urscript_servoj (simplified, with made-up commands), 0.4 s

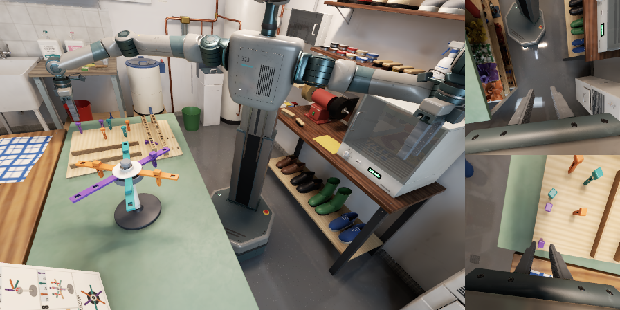R joints 65 85 -87 49 104 -72 1, 375 -883 994, 0 1 -100, 63 77 1, 35. L joints 105 93 -78 119 -77 115 -106, 362 550 1274, -1 1 -100, -70 71 1, 44. Torso joints 864. Base. Camera 1033 218 1595, -76 -24 -60, -37 92 10
right: servoj([1.1384, 1.4794, -1.5212, 0.8603, 1.8115, -1.2635, 0.0250])
right: rq_move(185)
left: servoj([1.8370, 1.6183, -1.3611, 2.0717, -1.3413, 1.9992, -1.8587])
left: rq_move(168)
set_torso([0.864])
set_base([0.000, 0.000, 0.0000])

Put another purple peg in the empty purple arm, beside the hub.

right: servoj([1.1266, 1.4703, -1.5337, 0.8374, 1.8233, -1.2418, 0.0239])
left: servoj([1.8363, 1.6197, -1.3616, 2.0736, -1.3415, 1.9977, -1.8584])
set_base([0.000, 0.000, -0.0001])
